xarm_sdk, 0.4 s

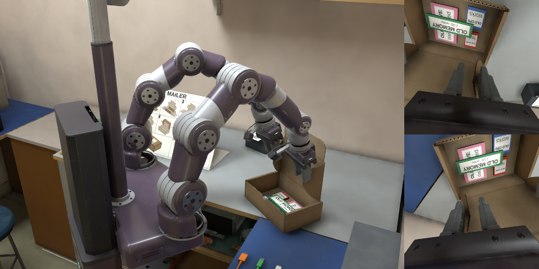R 517 -126 181, 29 11 -95, -1 99 11, 30. L 515 27 180, 29 -10 -95, -1 99 -11, 29. Camera -271 -989 874, 40 81 -44, 90 -44 -1
right.set_servo_cartesian([516.8, -125.8, 180.6, 173.4, 17.1, 178.5])
right.set_gripper_position(268)
left.set_servo_cartesian([515.0, 26.9, 179.6, -173.5, 16.5, -177.6])
left.set_gripper_position(265)

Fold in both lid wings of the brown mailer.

right.set_servo_cartesian([476.3, -162.0, 173.1, 172.9, 17.0, 178.4])
right.set_gripper_position(469)
left.set_servo_cartesian([472.9, 60.8, 172.9, -173.1, 16.3, -177.9])
left.set_gripper_position(466)
